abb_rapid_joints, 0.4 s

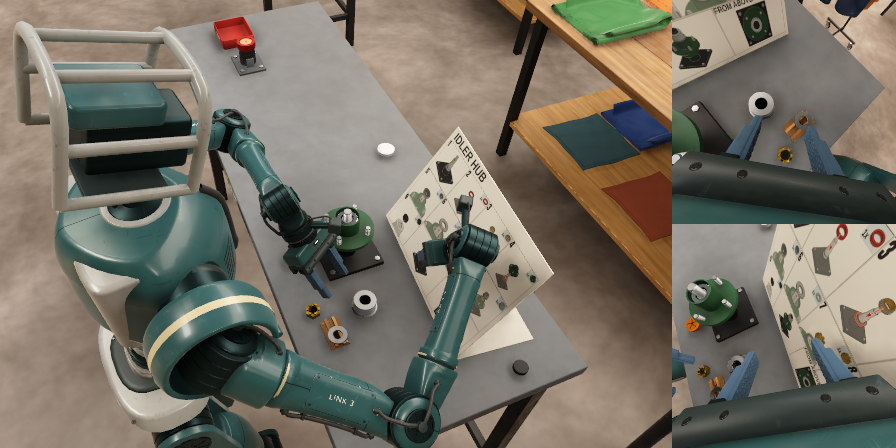R joints 52 34 -40 93 -106 85 -29, 540 -131 187, 20 52 -83, 93 -36 0, 72. L joints 57 28 -82 128 -138 72 37, 339 -44 122, 28 -50 -82, -87 -50 0, 58. Torso joints 470. Base. Camera -2 -623 1108, 33 55 -77, 87 -49 1
T_ROB_R: MoveAbsJ [52.2,34.3,-39.6,92.8,-105.6,85.0,-28.7], vmax, fine, tool0;
T_ROB_R: g_MoveTo 71.9;
T_ROB_L: MoveAbsJ [57.4,28.0,-82.0,128.1,-138.0,71.9,36.7], vmax, fine, tool0;
T_ROB_L: g_MoveTo 57.8;
Set_torso [469.9];
Set_base [0.0,0.0,0.0];

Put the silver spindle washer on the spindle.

T_ROB_R: MoveAbsJ [52.1,34.3,-39.6,92.9,-105.6,84.9,-28.7], vmax, fine, tool0;
T_ROB_L: MoveAbsJ [54.8,20.5,-89.6,117.2,-138.5,61.2,24.6], vmax, fine, tool0;
T_ROB_L: g_MoveTo 57.5;
Set_base [-0.1,0.1,0.0];
